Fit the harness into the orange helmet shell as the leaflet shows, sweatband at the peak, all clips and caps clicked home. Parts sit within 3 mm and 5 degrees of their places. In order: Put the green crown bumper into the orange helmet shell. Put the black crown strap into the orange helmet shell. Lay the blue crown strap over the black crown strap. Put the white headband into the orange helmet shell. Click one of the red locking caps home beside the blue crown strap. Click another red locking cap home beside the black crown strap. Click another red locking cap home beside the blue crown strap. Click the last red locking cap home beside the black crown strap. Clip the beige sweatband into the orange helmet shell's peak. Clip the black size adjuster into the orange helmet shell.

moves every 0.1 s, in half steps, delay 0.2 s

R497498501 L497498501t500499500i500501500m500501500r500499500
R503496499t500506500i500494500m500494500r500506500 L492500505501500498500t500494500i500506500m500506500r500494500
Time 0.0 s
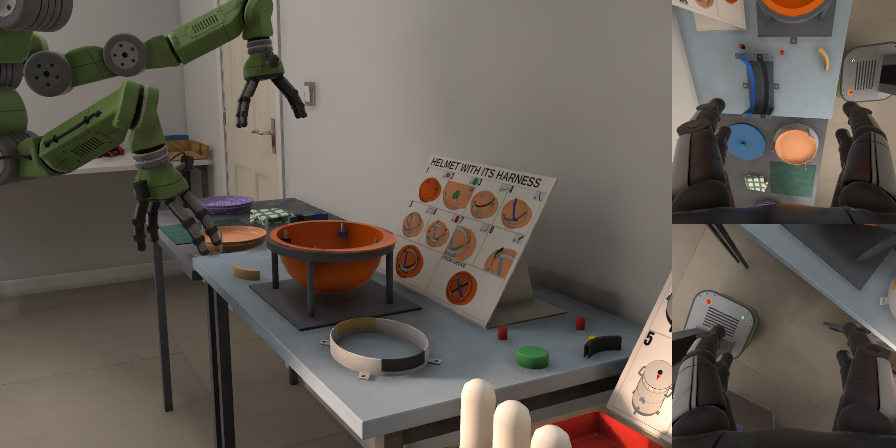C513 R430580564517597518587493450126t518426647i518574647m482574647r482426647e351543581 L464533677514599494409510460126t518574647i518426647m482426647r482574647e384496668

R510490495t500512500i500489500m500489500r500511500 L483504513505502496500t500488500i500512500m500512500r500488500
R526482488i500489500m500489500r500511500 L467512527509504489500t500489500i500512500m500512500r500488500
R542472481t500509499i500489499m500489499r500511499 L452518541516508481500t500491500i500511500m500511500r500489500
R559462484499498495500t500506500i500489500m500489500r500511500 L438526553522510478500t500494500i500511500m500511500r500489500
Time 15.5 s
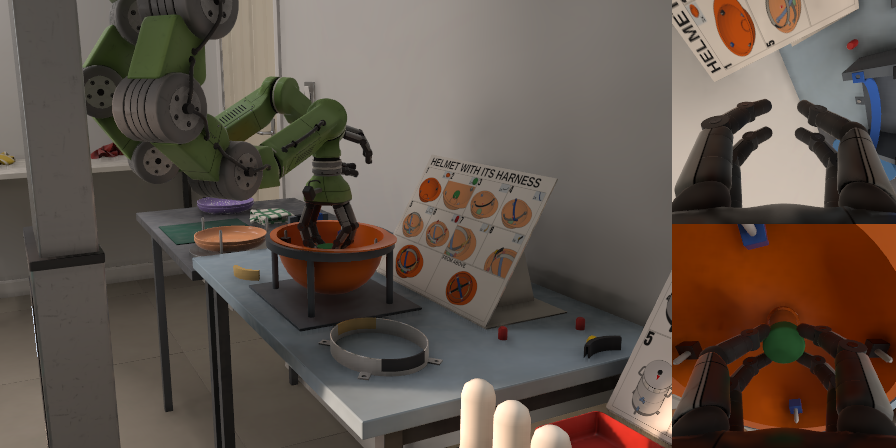C513 R497596605500600499409501542027t519479646i518522646m482521646r482478646e456545541 L516559668570564532429569516028t518522647i518478646m482478646r482522646e407549619

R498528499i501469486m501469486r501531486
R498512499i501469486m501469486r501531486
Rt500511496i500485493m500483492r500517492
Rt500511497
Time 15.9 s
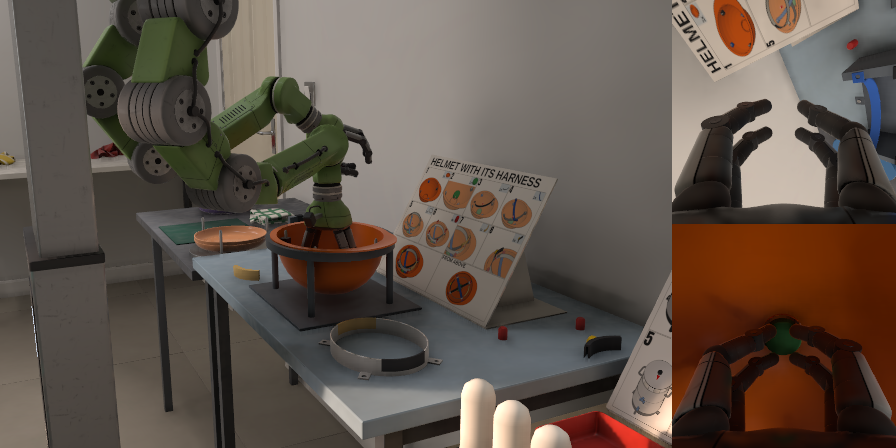C513 R497607605500600499409501542000t519492641i518504639m482505640r482494640e455549540 L516559668570564532429569516028t518522647i518478646m482478646r482522646e407549619

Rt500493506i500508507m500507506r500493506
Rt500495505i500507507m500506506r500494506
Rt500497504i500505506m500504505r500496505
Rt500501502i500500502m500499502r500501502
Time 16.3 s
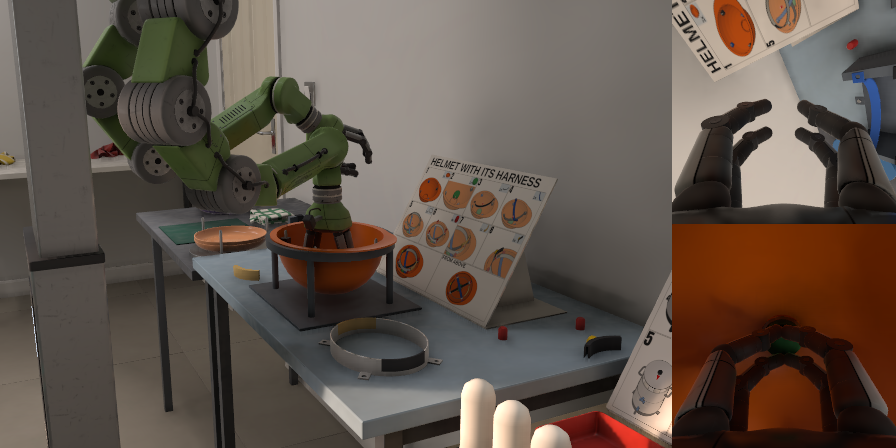C513 R497607605500600500409501542000t519490644i518505643m482507643r482493643e455550540 L516559668570564532429569516028t518522647i518478646m482478646r482522646e407549619

Rt500494501i500509501m500508501r500493501
R498500499t500487500i500517500m500516500r500485500
R498496499t500478499i500522500m500525499r500479500
R498488499t500475499i500526499m500529498r500474499
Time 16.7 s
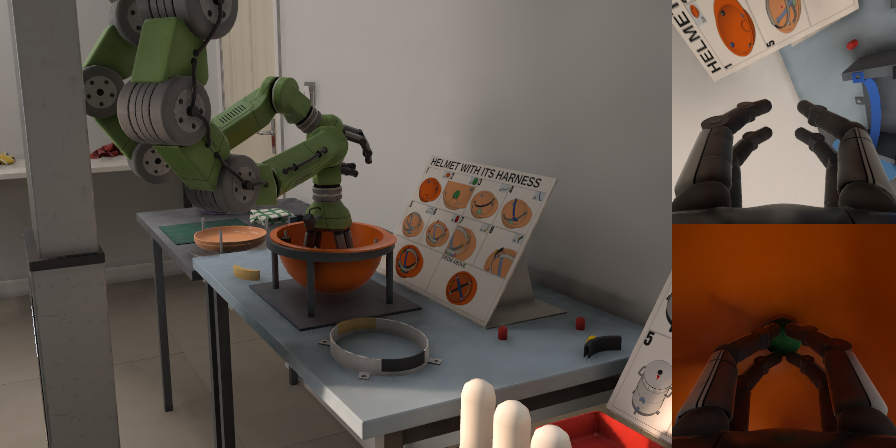C513 R497607605501600500409501542008t519487647i518511646m482511646r482489647e455549540 L516559668570564532429569516028t518522647i518478646m482478646r482522646e407549619

R498482499t500487499i500515499m500517499r500485499
R497482498t500496500i500506500m500505500r500494500
R498484496t500503500m500497501
R499486497t500502501
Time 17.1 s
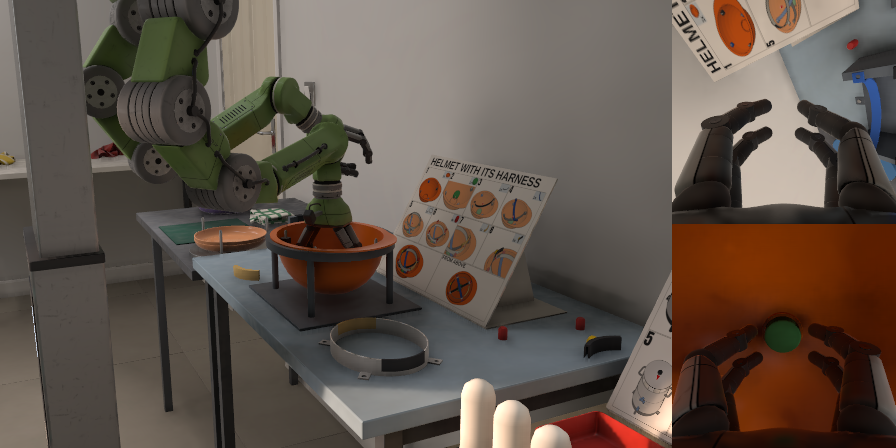C513 R497605605500600500409501542056t519463646i518536646m482538645r482464646e455549540 L516559668570564532429569516028t518522647i518478646m482478646r482522646e407549619

R500490500
Ri500499500
hold
hold
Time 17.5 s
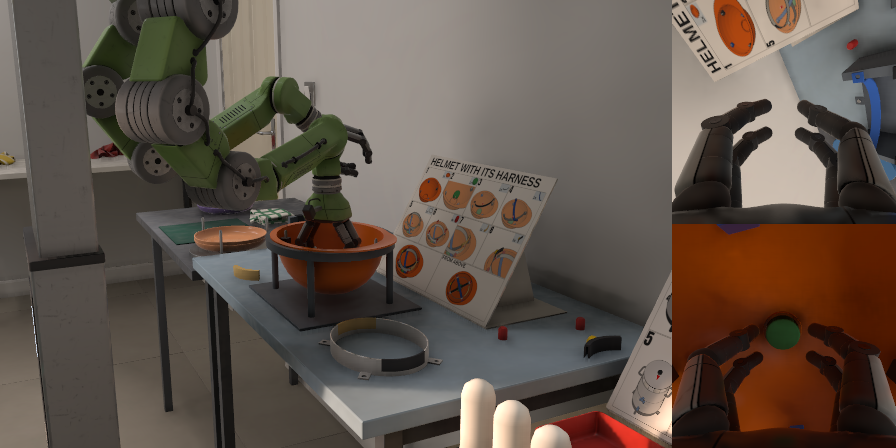C513 R497602605500600500409501542053t519466647i518535647m482534646r482466647e455548540 L516559668570564532429569516028t518522647i518478646m482478646r482522646e407549619

hold
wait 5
R498492499 L500506507495498504500t500498500i500502500m500502500r500498500
R498480499 L500514519490496508500t500495498i500507498m500507498r500493498
R499460497 L498528538484492516500t500499500i500501500m500501500r500499500
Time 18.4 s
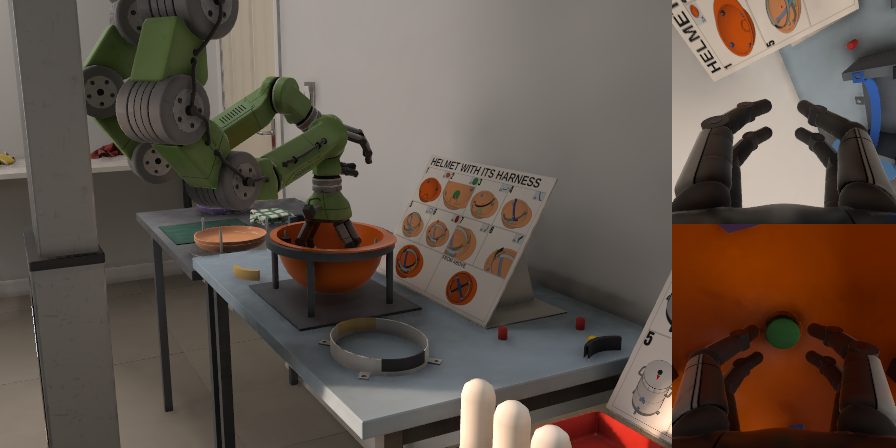C513 R497602605500600500409501542053t519466647i518534647m482534646r482466647e455548541 L516559668570564532429569515028t518522647i518478646m482478646r482522646e407549619

R499440497 L495542555476488525500t500501500
R501420498 L486556566470482534500i500497501m500497501r500503501
R508408498499502497500 L473564568467478539500
R525410489501508491500 L454566557466476540500
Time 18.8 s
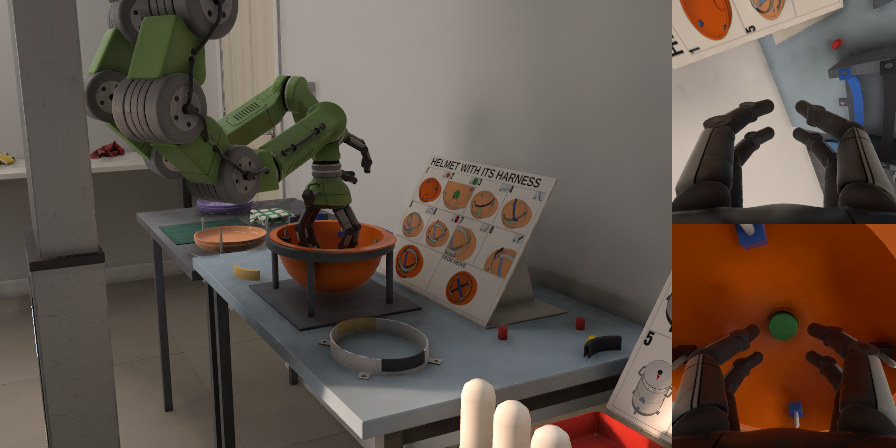C513 R497593604501600500409501542053t519466647i518534647m482534646r482466647e456546541 L515567677558577526420560502024t518520646i518480646m482480646r482520646e415547623

R545422483504514486500 L437564544467476543500
R570442472505522480500 L422562528470476545500
R590460463507526474500 L418558516474476543500
R601474456509530470500 L423560508479476539500
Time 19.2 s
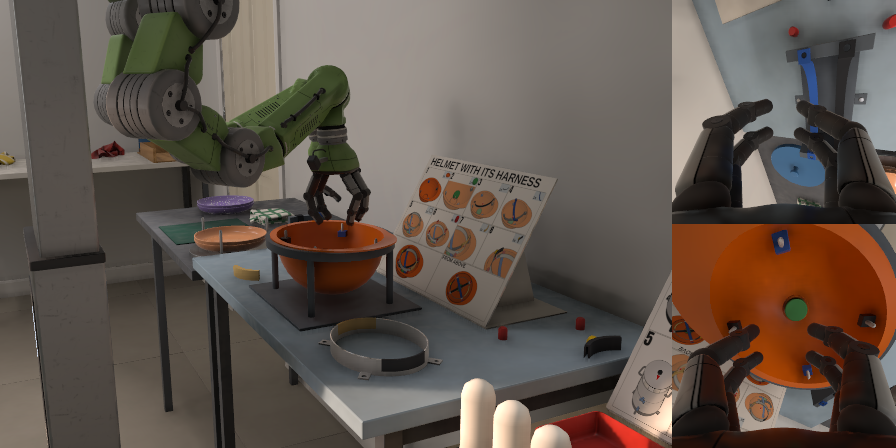C513 R504576603508600502413506548053t519466647i518534647m482534646r482466647e457539542 L504581688530595513408532476026t518521646i518479646m482479646r482521646e426543633

R604482451512530468500 L436558501485480533500
R606486444515530467500 L456556499490488524500
R603490438515530467500e496524479 L476548497495494513500
R595492431517528468500e492526474 L488536497e502506501
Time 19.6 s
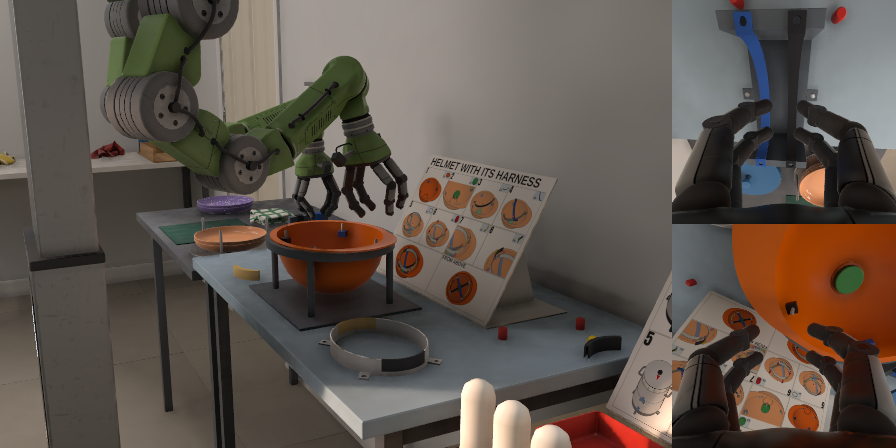C513 R526571594528596505427518566053t519466647i518534647m482534646r482466647e459541540 L489594690504600502409504460026t518521646i518479646m482479646r482521646e429540638

R588494424520528467500e491516483 L495522497e500502500
R581492416521526468500
R574494412521526468500 L499500497
R566496406523524469500
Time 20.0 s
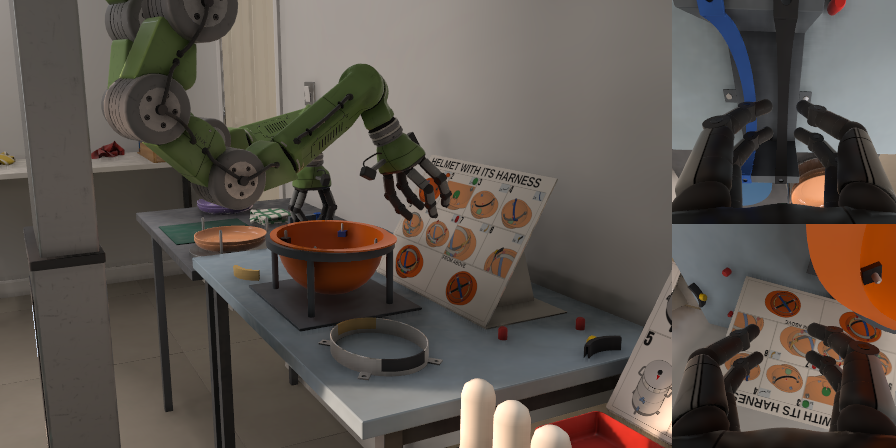C513 R546569580549587509446522581053t519466647i518534647m482534646r482466647e458546536 L487601690500600500409500458026t518521646i518479646m482479646r482521646e429541638

R560496403525524471500
R549496406524522472500
R539496419520518475500
R527498439515512483500
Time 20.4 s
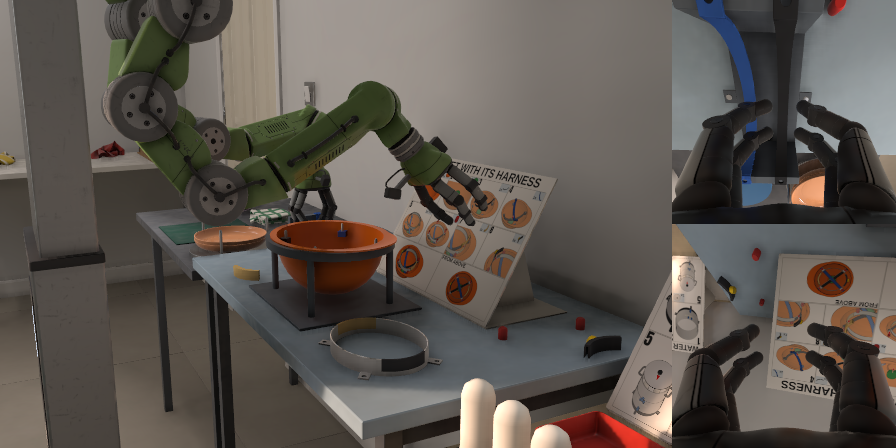C513 R560568561566574513464516592053t519466647i518534647m482534646r482466647e452551530 L487601689500600500409500458026t518521646i518479646m482479646r482521646e429541638

R516498461510508487500
R507498481
hold
hold
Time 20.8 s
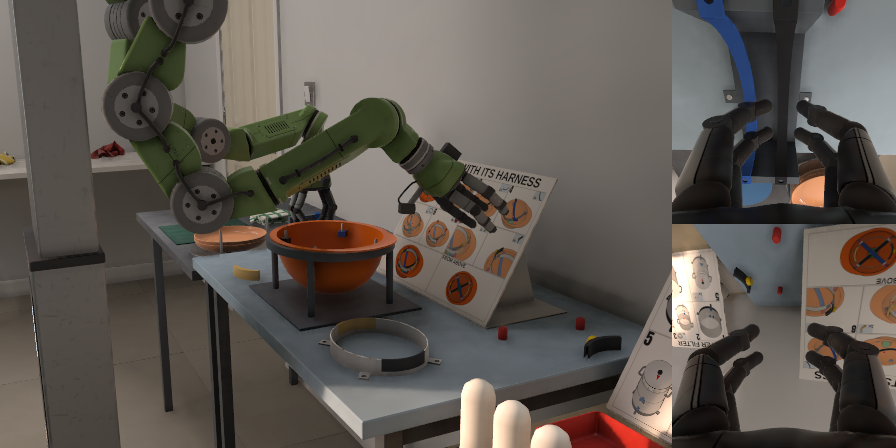C513 R566567550575565514473511596053t519466647i518534647m482534646r482466647e448554528 L487601689500600500409500458026t518521646i518479646m482479646r482521646e429541638

hold
L499504497
L499512497
L502526497
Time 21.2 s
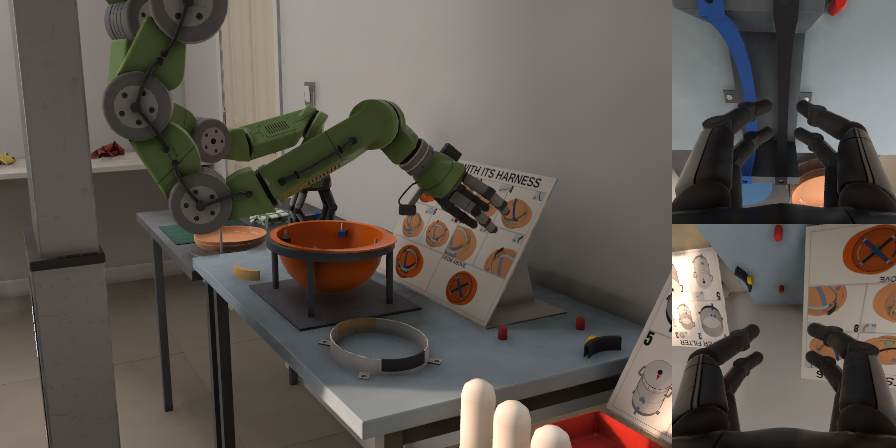C513 R566567550575564514473511596053t519466647i518534647m482534646r482466647e448554528 L487601690500600500409500458026t518521646i518479646m482479646r482521646e429541638

L502538497500502500500
L502550497
L499556497
L498546499500500500500
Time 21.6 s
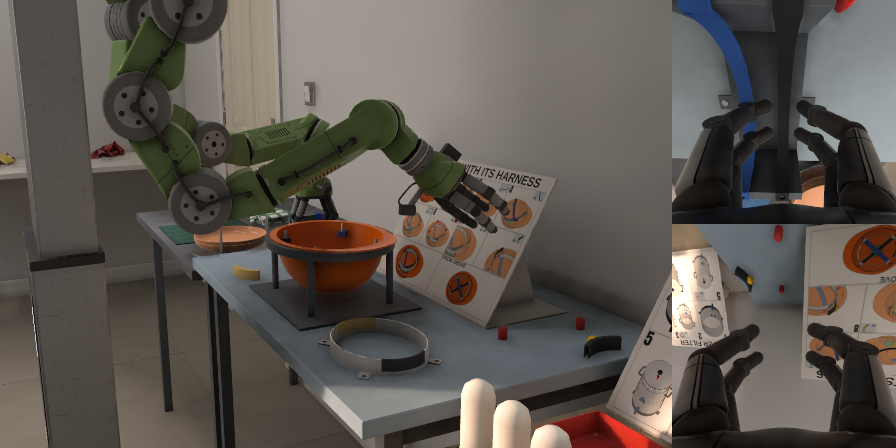C513 R566567550575564514473511596053t519466647i518534647m482534646r482466647e448554528 L488607689500600500409500459026t518521646i518479646m482479646r482521646e429543638

L497532498
L498514499
hold
hold
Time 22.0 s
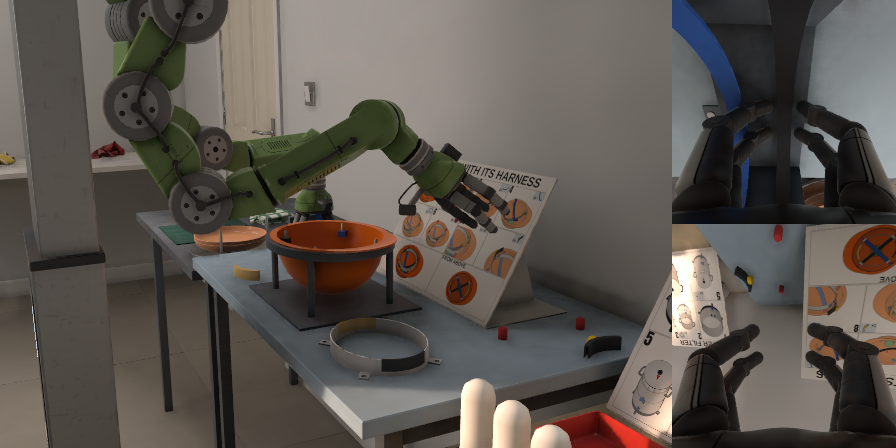C513 R566567550575564514473511596053t519466647i518534647m482534646r482466647e448554528 L488616689499600499409499459026t518521646i518479646m482479646r482521646e430546639

L498500499
Lt500498500i500502500m500502500r500498500
Lt500496500i500504500m500504500r500496500
Lt500496500i500504500m500504500
Lt500496500i500504500m500504500r500495500
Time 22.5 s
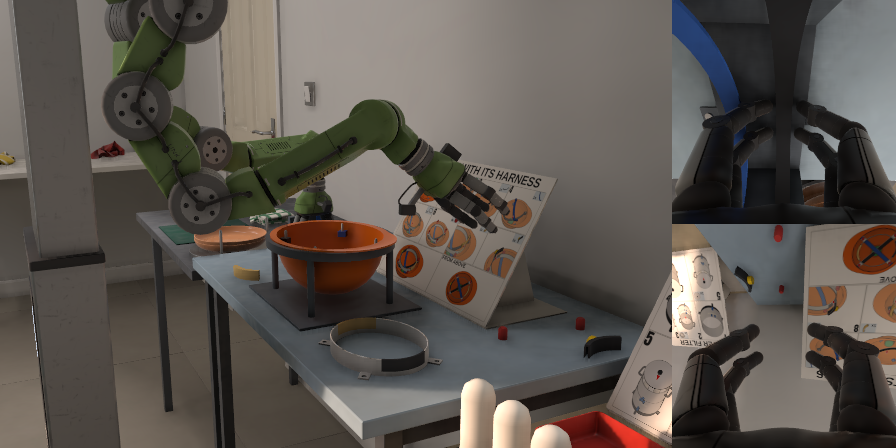C513 R566567550575564514473511596053t519466647i518534647m482534646r482466647e448554528 L488616689500600500409500459025t518521646i518480646m482480646r482520646e430546639

Lt500496500i500505500m500505500r500495500
Lt500496500
L498498499t500499500i500501500m500501500r500499500
Lt500496498i500506497m500506497r500493497
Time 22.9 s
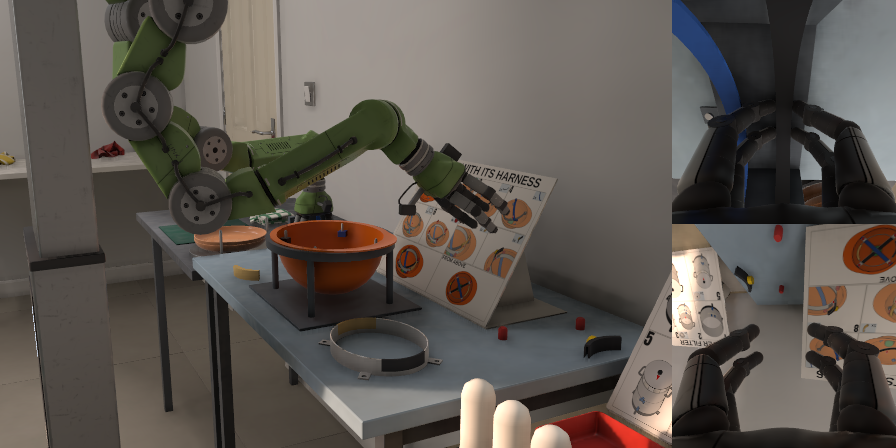C513 R566567550575564514473511596053t519466647i518534647m482534646r482466647e448554528 L488616689500600500409500459015t518515647i518484647m482484647r482516647e430546639

Lt500495497i500509496m500508496r500491496
Lt500495498
Li500507497
Li500507498r500493498
hold
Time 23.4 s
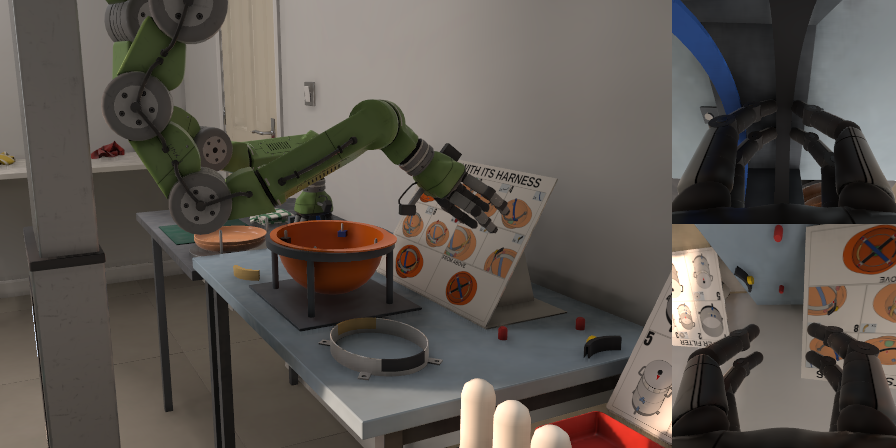C513 R566567550575564514473511596053t519466647i518534647m482534646r482466647e448554528 L488616689500600500409500459014t518515646i518485646m482485646r482515646e430546639

L498496499m500507498
L498490499
L498482499
L498462499
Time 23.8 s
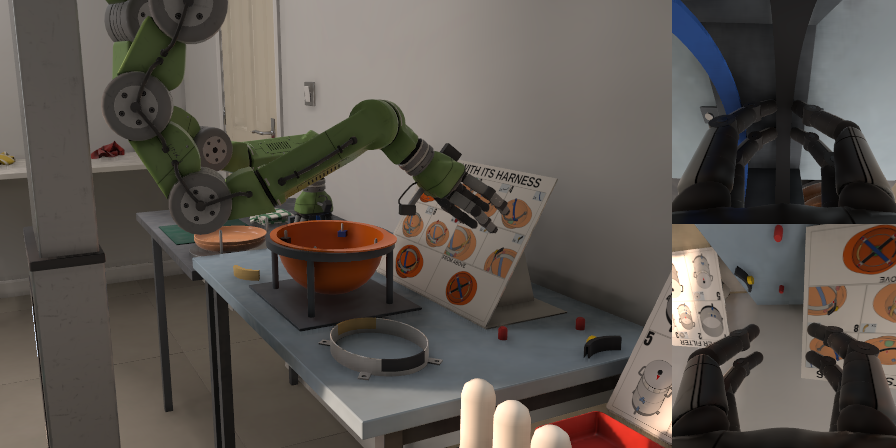C513 R566567550575564514473511596053t519466647i518534647m482534646r482466647e448554528 L488616689500600500409500459014t518515646i518485646m482485646r482515646e430546639

L498442499
L500420496500502500500
L499410490500506500500
L502410473500520500500
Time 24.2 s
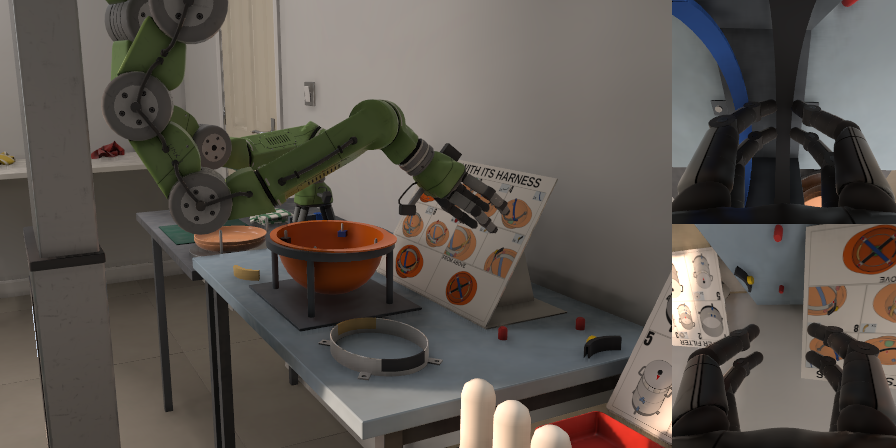C513 R566567550575564514473511596053t519466647i518534647m482534646r482466647e448554528 L488609689500600500409500459014t518515646i518485646m482485646r482515646e429544638

L503418455499538502500
L508432432499558502500
Re502498501 L510444413499574502500e486466466
Re500500500 L511452397499586502500e481466461
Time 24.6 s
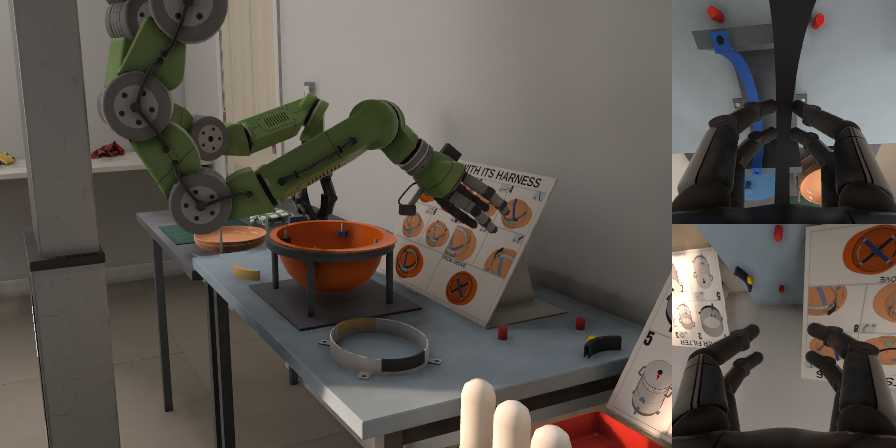C513 R566567550575564514473511596053t519466647i518534647m482534646r482466647e448554528 L488591684501600500404501472014t518515646i518485646m482485646r482515646e428539636

Re500502500 L511454392499592502500e480466463
L511458392499592502500e483482466
R498498499 L512460391499592502500e490494473
L512470391499590502500e494500475
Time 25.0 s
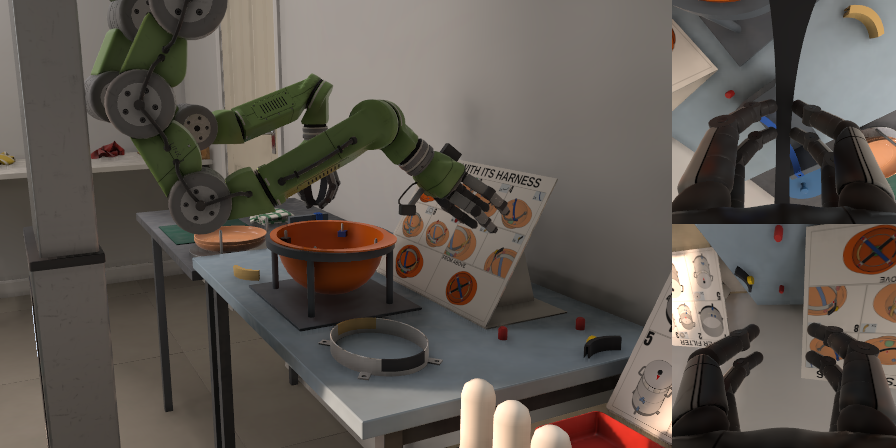C513 R566567550575564514473511596053t519466647i518534647m482534646r482466647e448554528 L491581665500600501404500528014t518515646i518485646m482485646r482515646e424533628

L513480389497590501500e495498478
R498498499 L511488388497590501500e498500480
L511494385499590502500
L511500385499590502500
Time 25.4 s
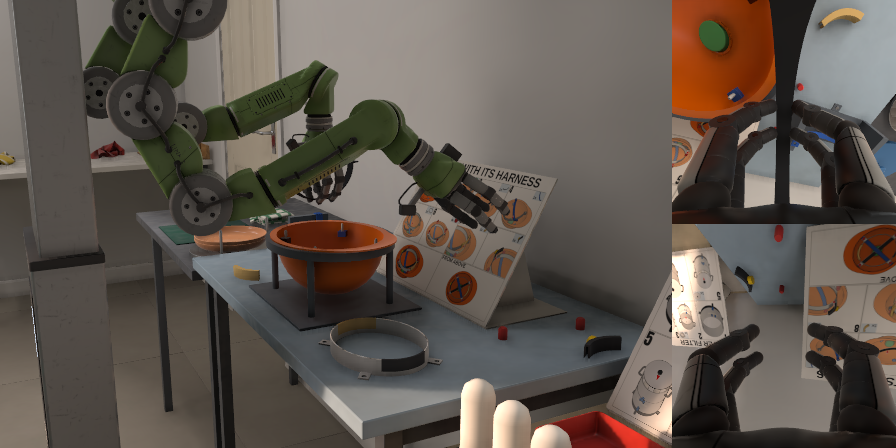C513 R566567550575564514473511596053t519466647i518534647m482534646r482466647e448555528 L494574643500600501439499580014t518515646i518485646m482485646r482515646e422532622

L511504388497590501500e509500482
Re500496500 L511512397497584501500e510510483
L509522407498574499500
L506540431498556499500
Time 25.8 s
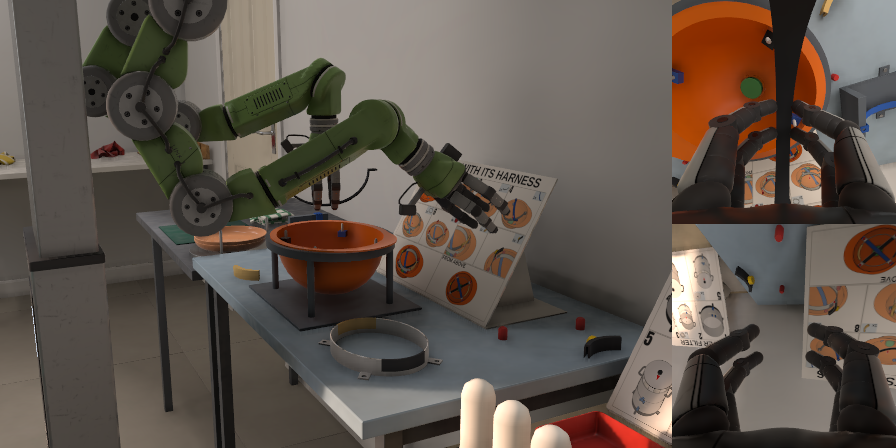C513 R566567550575564514473511596053t519466647i518534647m482534646r482466647e448555528 L496574620500600501498499600014t518515646i518485646m482485646r482515646e422532618

L502562454498540499500
L500576477498520499500
L500582493498508499500
L498576499
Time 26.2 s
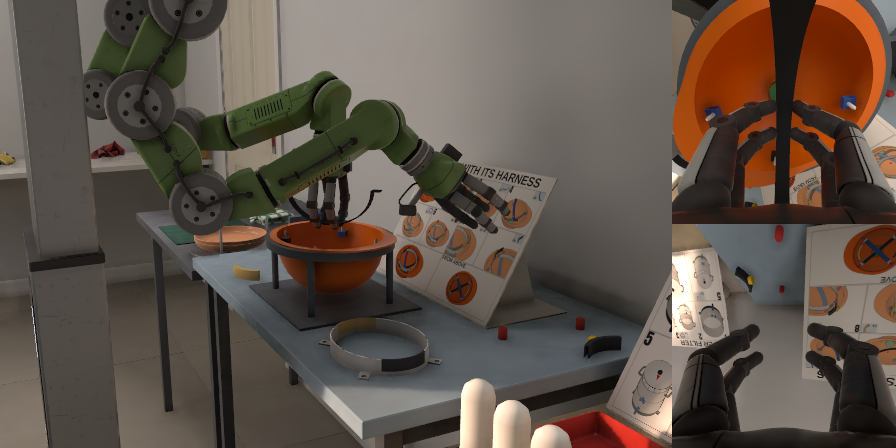C513 R566567550575564514473511596053t519466647i518534647m482534646r482466647e448554528 L498582605500600501539499592014t518515646i518485646m482485646r482515646e424536616

L499562502
L499542502
L497526501
L497510501
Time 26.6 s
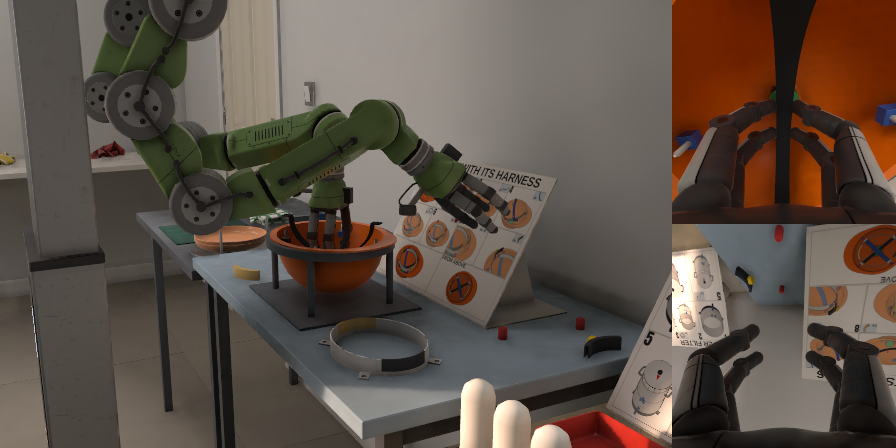C513 R566567550575564514473511596053t519466647i518534647m482534646r482466647e448554528 L499597604500600501543500590014t518515646i518485646m482485646r482515646e423542615

hold
hold
hold
hold
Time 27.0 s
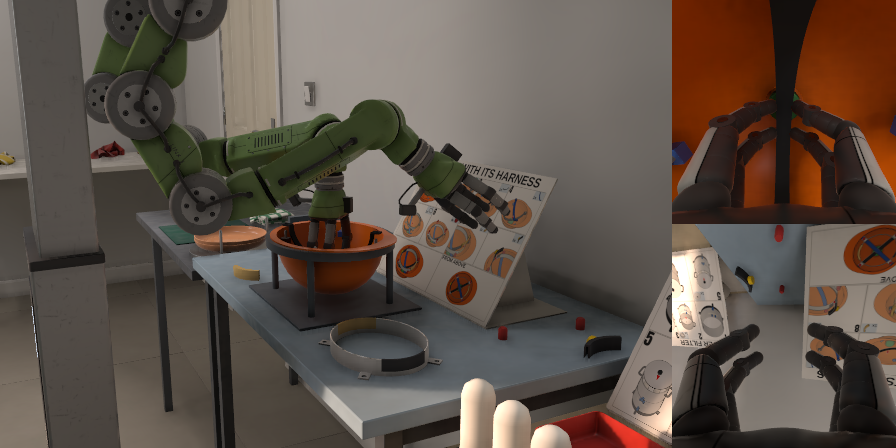C513 R566567550575564514473511596053t519466647i518534647m482534646r482466647e448554528 L498601604500600500543500590014t518515646i518485646m482485646r482515646e422544616

L497502501
L496504502
L495508504
L496510502
L496514502
L497514501
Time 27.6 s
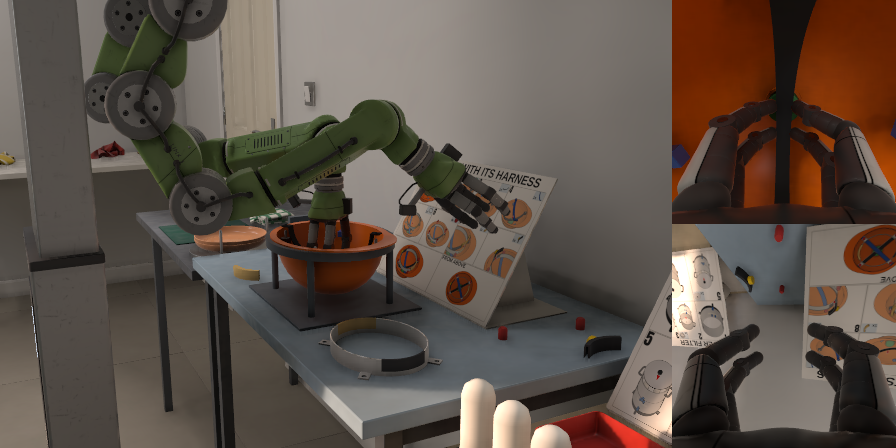C513 R566567550575564514473511596053t519466647i518534647m482534646r482466647e448554528 L498602605500600500543500591014t518515646i518485646m482485646r482515646e422544616

L497516501
L498516499501500498500
L497514501
L497510501
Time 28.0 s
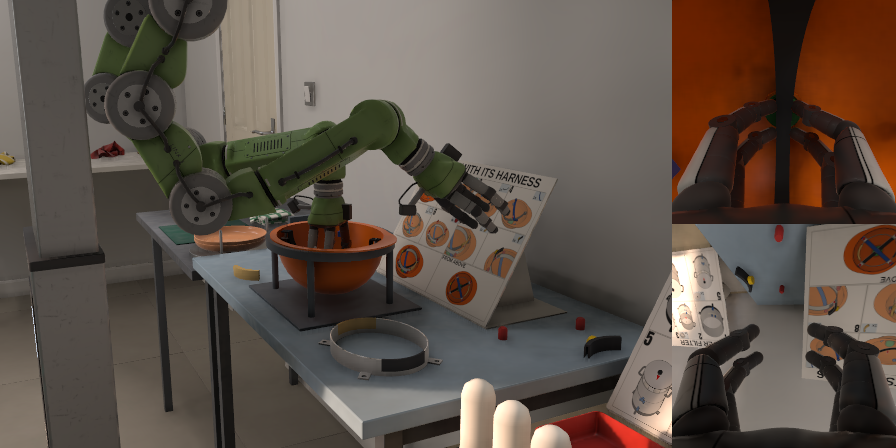C513 R566567550575564514473511596053t519466647i518534647m482534646r482466647e448554528 L498605605500600500543500591014t518515646i518485646m482485646r482515646e422545616

hold
hold
Lt500496499i500505499m500505499r500494498
Lt500499499i500502499m500502499r500498499
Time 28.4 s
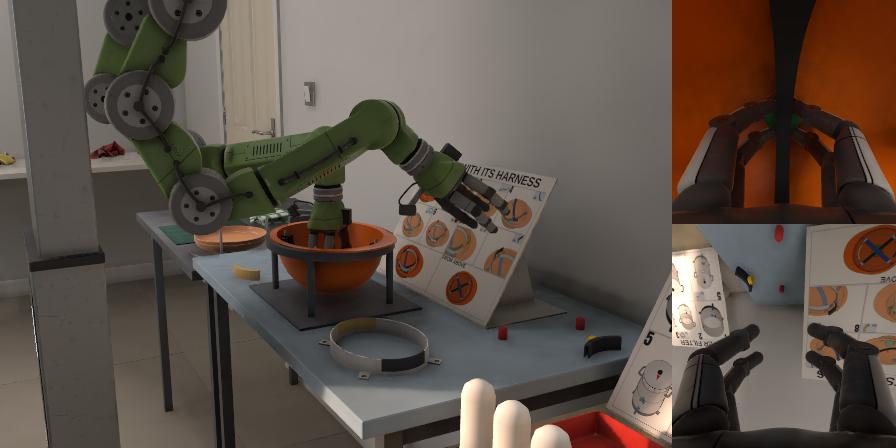C513 R566567550575564514473511596053t519466647i518534647m482534646r482466647e448554528 L498607605501600501543499590014t518515646i518485646m482485646r482515646e421546616

Lt500501500i500499500m500499500r500501500
Lt500501500i500499500r500501500
Lt500502500i500498500m500498500r500502500
Lt500503500i500497500m500497500r500503500
Lt500504500i500496500m500496500r500504500
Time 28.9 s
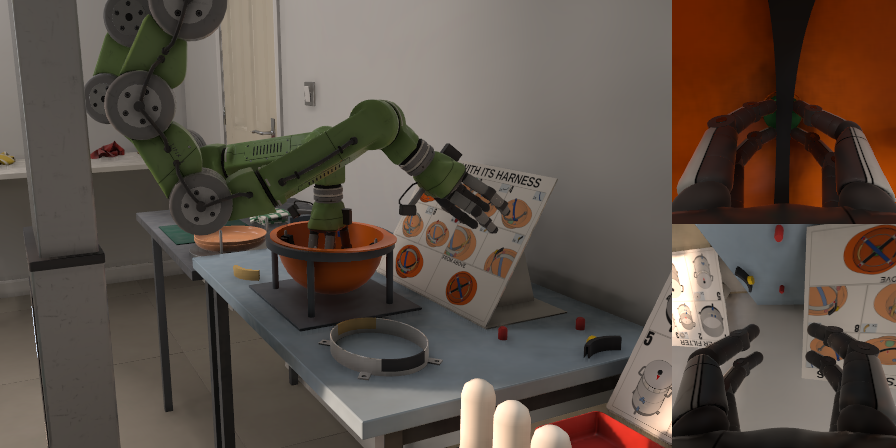C513 R566567550575564514473511596053t519466647i518534647m482534646r482466647e448554528 L498607605501600501543499590017t518517646i518484646m482484646r482516646e421546616

Lt500502500i500495500m500495500
Li500495501
Lm500496501
Li500496501
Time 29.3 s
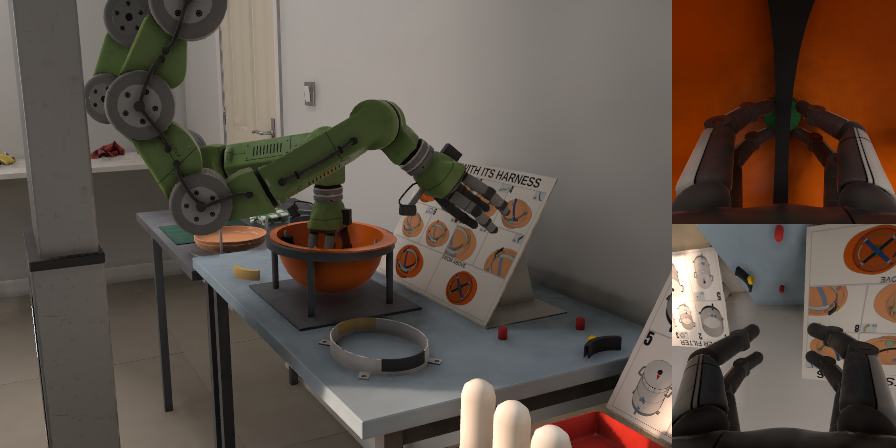C513 R566567550575564514473511596053t519466647i518534647m482534646r482466647e448554528 L498607605501600501543499590023t518520646i518481646m482481646r482520647e421546616

hold
L498500499
L498494499i500499501
L497482501i500502500
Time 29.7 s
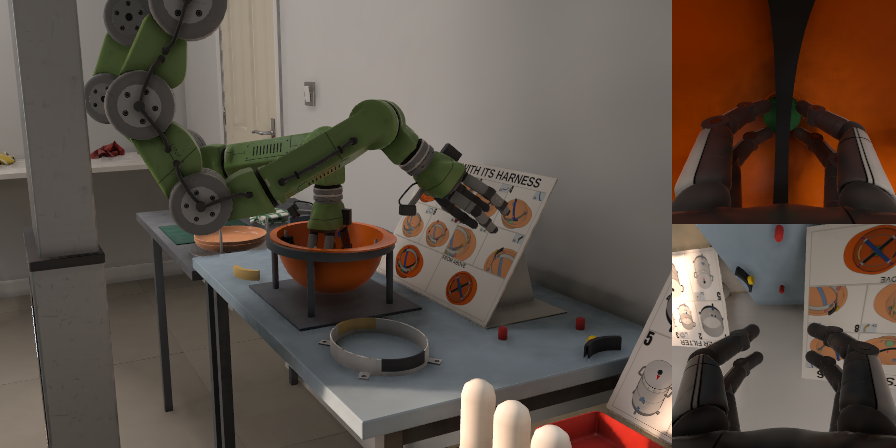C513 R566567550575564514473511596053t519466647i518534647m482534646r482466647e448554528 L498607605501600501543499591026t518520646i518478646m482479646r482520647e421546616

L499458502m500501500
L498436499t500501500
L498412499
L498400503r500501500
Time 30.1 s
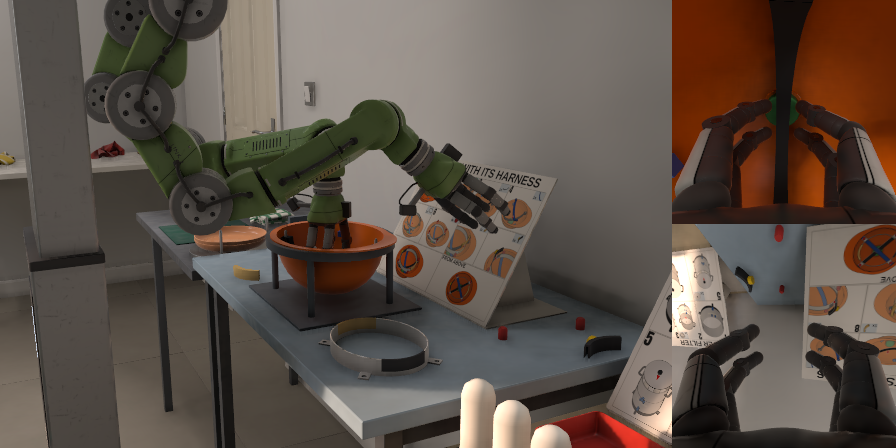C513 R566567550575564514473511596053t519466647i518534647m482534646r482466647e448554528 L498601605501600501542499591025t518520646i518479647m482478646r482520647e421545616

Re500502500 L500400516501504503500e512446500
L498412534501508503500
L500434563501514503500
L500456589500520500500e507478516
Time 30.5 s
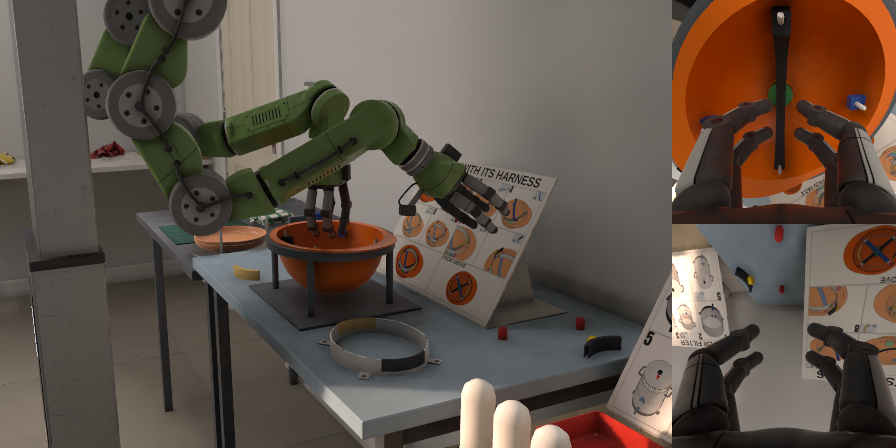C513 R566567550576564514473511596053t519466647i518534647m482534646r482466647e448555528 L498582607501600501544499590026t518521646i518479647m482479646r482521647e422538616

Re502504501 L500476612500524500500e507488520
L500490624500526500500e512496523
L500498628502528501500e517496526
L500504628502528501500
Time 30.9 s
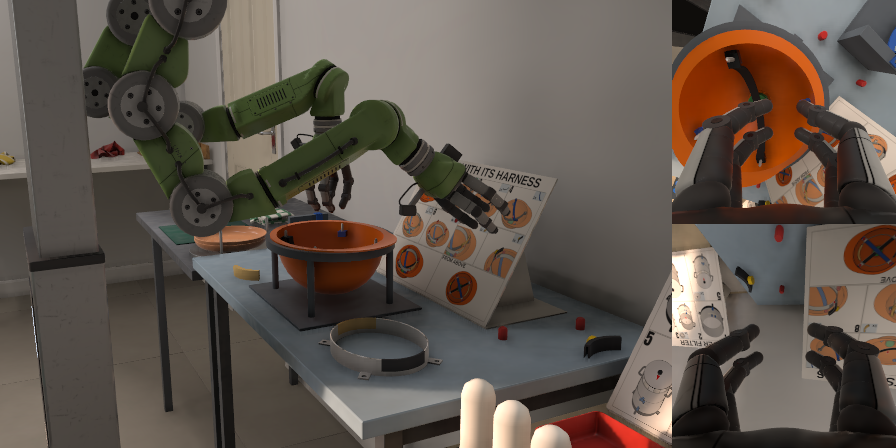C513 R566567550575564514473511596053t519466647i518534647m482534646r482466647e448555528 L498574626501600500556500583026t518521646i518479647m482479646r482521647e423532619

L500512628502528501500
L499524626502528501500
L500534624503528499500
L501542622503528499500
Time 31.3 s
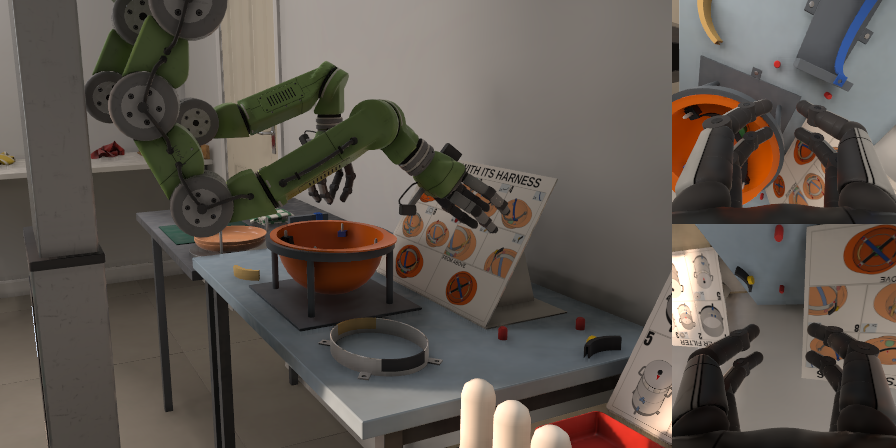C513 R566567550575564514473511596053t519466647i518534647m482534646r482466647e448555528 L499576652500600499572501570026t518521646i518479647m482479646r482521647e427530625

L501546622503528499500
Re498492499 L501546619503526499500e519506530
L501548608502524497500
L501550592501520498500
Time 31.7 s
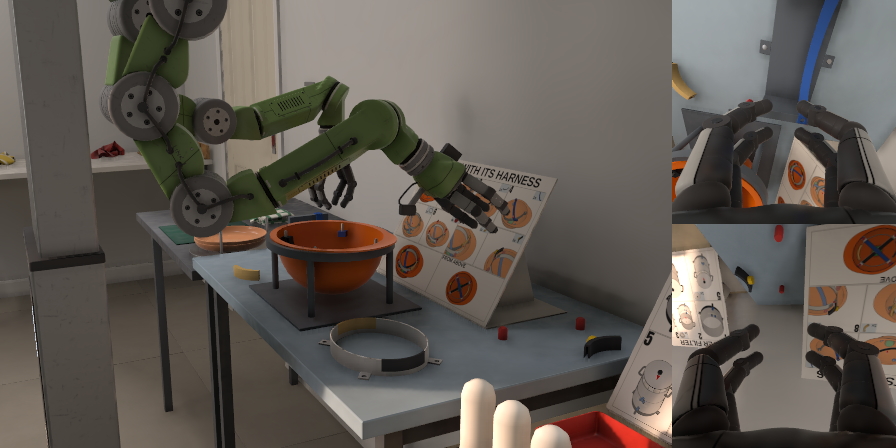C513 R566567550575564514473511596053t519466647i518534647m482534646r482466647e448555528 L499585677499600499584501554026t518521646i518479646m482479646r482521647e434531635

L499550564501514498500
L499546537504510498500
L500536516
L500522504
